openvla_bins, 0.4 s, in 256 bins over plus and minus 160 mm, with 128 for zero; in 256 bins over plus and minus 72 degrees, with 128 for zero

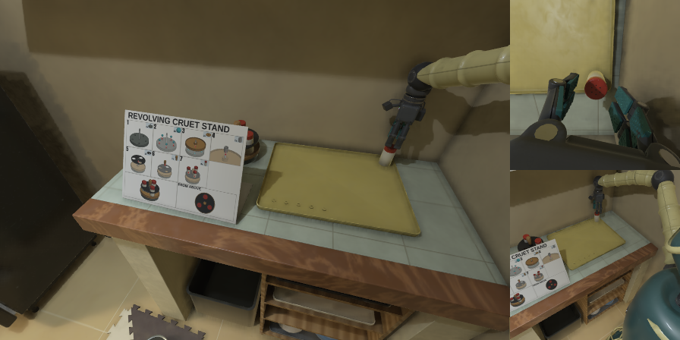R 531 -117 881, -1 77 64, 52 -54 66, 64. Base. Camera 595, 0 -77 -64

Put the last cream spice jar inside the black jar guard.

129 129 128 128 128 128 145 128 128 128
